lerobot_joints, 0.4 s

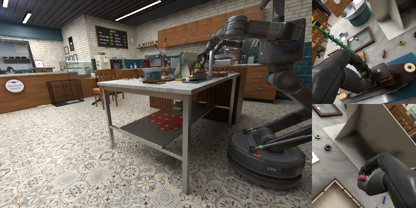R joints 119 75 -102 118 73 -69 47, 482 -332 953, 0 0 -100, 100 0 0, 10, tips 15 35 124, 24 59 125, 6 59 125, -10 43 56, -22 42 51. L joints 105 33 -92 108 61 -73 72, 533 57 928, 2 -6 -100, -99 16 -2, 11, tips 15 -31 124, 24 -56 127, 6 -57 125, -10 -43 56, -22 -42 51. Torso joints 210. Base. Camera 404 1300 934, 40 -88 -27, -91 -40 -4
{"right_j1.pos": 119.1, "right_j2.pos": 75.3, "right_j3.pos": -102.0, "right_j4.pos": 118.4, "right_j5.pos": 72.8, "right_j6.pos": -68.9, "right_j7.pos": 46.8, "right_grip.pos": 10, "right_thumb_x.pos": 15.0, "right_thumb_y.pos": 34.5, "right_thumb_z.pos": 124.5, "right_index_x.pos": 23.8, "right_index_y.pos": 59.4, "right_index_z.pos": 125.4, "right_middle_x.pos": 6.2, "right_middle_y.pos": 58.8, "right_middle_z.pos": 125.1, "right_ring_x.pos": -10.2, "right_ring_y.pos": 42.9, "right_ring_z.pos": 56.0, "right_little_x.pos": -22.0, "right_little_y.pos": 41.9, "right_little_z.pos": 50.8, "left_j1.pos": 104.6, "left_j2.pos": 33.4, "left_j3.pos": -92.4, "left_j4.pos": 108.1, "left_j5.pos": 61.3, "left_j6.pos": -72.5, "left_j7.pos": 72.3, "left_grip.pos": 11, "left_thumb_x.pos": 14.7, "left_thumb_y.pos": -30.9, "left_thumb_z.pos": 124.3, "left_index_x.pos": 24.3, "left_index_y.pos": -55.9, "left_index_z.pos": 126.6, "left_middle_x.pos": 6.1, "left_middle_y.pos": -57.4, "left_middle_z.pos": 125.1, "left_ring_x.pos": -10.5, "left_ring_y.pos": -43.0, "left_ring_z.pos": 55.6, "left_little_x.pos": -22.3, "left_little_y.pos": -42.2, "left_little_z.pos": 50.8, "t1.pos": 209.7, "forward.pos": 0.0, "left.pos": 0.0, "turn_left.pos": 0.0}

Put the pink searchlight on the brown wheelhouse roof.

{"right_j1.pos": 118.5, "right_j2.pos": 71.9, "right_j3.pos": -101.8, "right_j4.pos": 117.0, "right_j5.pos": 72.1, "right_j6.pos": -69.5, "right_j7.pos": 50.0, "right_grip.pos": 0, "right_thumb_x.pos": 17.8, "right_thumb_y.pos": 45.5, "right_thumb_z.pos": 121.4, "right_index_x.pos": 22.1, "right_index_y.pos": 50.5, "right_index_z.pos": 122.4, "right_middle_x.pos": 6.2, "right_middle_y.pos": 56.7, "right_middle_z.pos": 124.2, "right_ring_x.pos": -10.6, "right_ring_y.pos": 42.4, "right_ring_z.pos": 55.8, "right_little_x.pos": -21.5, "right_little_y.pos": 41.5, "right_little_z.pos": 51.1, "left_j1.pos": 104.7, "left_j2.pos": 33.5, "left_j3.pos": -92.3, "left_j4.pos": 108.2, "left_j5.pos": 61.5, "left_j6.pos": -72.6, "left_j7.pos": 72.2, "left_grip.pos": 17, "left_thumb_x.pos": 14.3, "left_thumb_y.pos": -26.9, "left_thumb_z.pos": 124.5, "left_index_x.pos": 24.0, "left_index_y.pos": -62.3, "left_index_z.pos": 127.0, "left_middle_x.pos": 6.1, "left_middle_y.pos": -60.8, "left_middle_z.pos": 125.3, "left_ring_x.pos": -10.7, "left_ring_y.pos": -43.3, "left_ring_z.pos": 55.4, "left_little_x.pos": -21.8, "left_little_y.pos": -42.2, "left_little_z.pos": 50.7, "t1.pos": 209.6, "forward.pos": 0.1, "left.pos": -0.1, "turn_left.pos": 0.0}
